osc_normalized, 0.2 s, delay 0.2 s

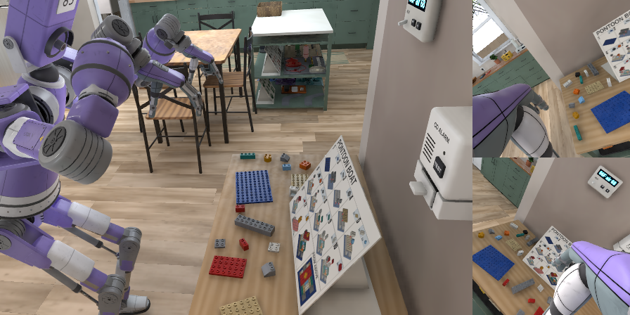R 443 -154 420, 0 0 -100, 100 0 0, 96, tips 15 -12 123, 21 106 124, 4 106 125, -13 107 122. L 523 236 355, 0 0 -100, -100 0 0, 72, tips 15 12 123, 15 -105 124, 6 -44 75, -10 -40 66. Base. Camera 540 -969 761, 5 85 -52, 99 -10 -7

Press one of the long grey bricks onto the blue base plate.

[0.000, 0.000, 0.000, 0.000, 0.000, 0.000, -1.00, 0.000, 0.000, 0.000, 0.000, 0.000, 0.000, 0.000, 0.000, 0.000, 0.000, 0.000, 0.000, 0.000, 0.000, 0.000, 0.000, 0.000, 0.000, -0.49, 0.000, 0.000, 0.000, 0.000, 0.000, 0.000, 0.000, 0.000, 0.000, 0.000, 0.000, 0.000, 0.158, 0.189, -0.136]
